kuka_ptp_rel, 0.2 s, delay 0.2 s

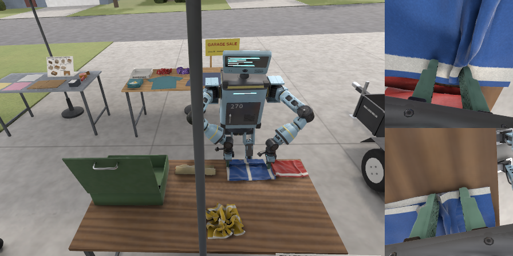R joints 95 25 -126 102 -103 54 -9, 379 -135 15, -1 0 -100, -100 0 1, 29. L joints 94 29 -125 97 -99 55 -19, 403 167 15, -3 1 -100, -100 2 3, 30. Torso joints 510. Base. Camera 1727 -293 1265, -83 -6 -56, -4 100 -5

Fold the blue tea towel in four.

R: PTP_REL {A1 0.02, A2 0.04, A3 -0.02, A4 0.09, A5 -0.07, A6 0.00, A7 0.08}
R: GRIP(29.6)
L: PTP_REL {A1 0.06, A2 0.34, A3 -0.26, A4 1.59, A5 -1.10, A6 0.07, A7 1.53}
L: GRIP(72.5)
